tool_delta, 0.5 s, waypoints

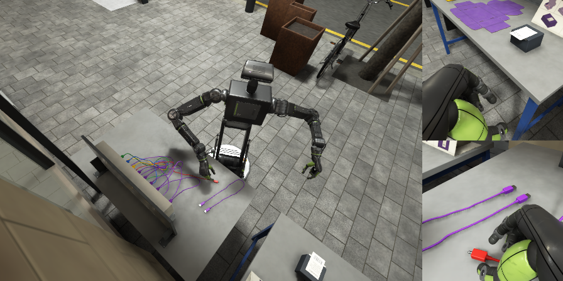R 109 1252 561, 60 79 -14, -24 1 -97, 18, tips 15 24 124, 15 70 125, 7 44 74, -10 41 66, -21 39 60. L 712 1130 537, -50 80 -32, -54 0 84, 18, tips 15 -24 124, 15 -70 125, 7 -43 74, -10 -41 66, -21 -39 59. Base. Camera 1310, 6 82 57, 100 -8 0

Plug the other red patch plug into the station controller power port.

R501503511500500500499t500500500i500500500m500500500r500500500l500500500 L500500500500500500499t500500500i500500500m500500500r500500500l499500500 B500500500
